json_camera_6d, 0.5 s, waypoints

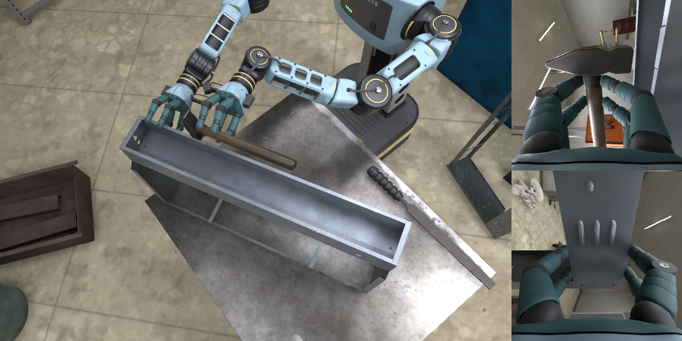R -248 -107 1069, -43 85 -31, -10 -38 -92, 72, tips 19 -42 132, 19 47 131, -19 47 131, -19 -42 131. L -101 -87 920, -46 79 -41, 19 53 82, 16, tips 19 10 127, 19 -22 133, -19 -20 132, -19 14 129. Camera 1276, -10 -38 -92
{"right": {"position": [-0.248, -0.107, 1.069], "rotation": [0.899, 0.364, -0.245, -0.096, -0.381, -0.920], "gripper": 0.072, "thumb": [0.019, -0.042, 0.132], "index": [0.019, 0.047, 0.131], "middle": [-0.019, 0.047, 0.131], "ring": [-0.019, -0.042, 0.131]}, "left": {"position": [-0.101, -0.087, 0.920], "rotation": [-0.869, -0.297, 0.396, 0.193, 0.533, 0.824], "gripper": 0.016, "thumb": [0.019, 0.010, 0.127], "index": [0.019, -0.022, 0.133], "middle": [-0.019, -0.020, 0.132], "ring": [-0.019, 0.014, 0.129]}}

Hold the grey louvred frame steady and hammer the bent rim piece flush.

{"right": {"position": [-0.248, -0.106, 1.071], "rotation": [0.897, 0.366, -0.246, -0.099, -0.376, -0.921], "gripper": 0.058, "thumb": [0.019, -0.027, 0.131], "index": [0.020, 0.015, 0.127], "middle": [-0.018, 0.015, 0.127], "ring": [-0.018, -0.017, 0.128]}, "left": {"position": [-0.017, -0.031, 0.858], "rotation": [-0.733, -0.378, 0.566, 0.132, 0.737, 0.663], "gripper": 0.001, "thumb": [0.019, -0.014, 0.113], "index": [0.018, 0.023, 0.106], "middle": [-0.020, 0.024, 0.102], "ring": [-0.020, -0.023, 0.104]}}
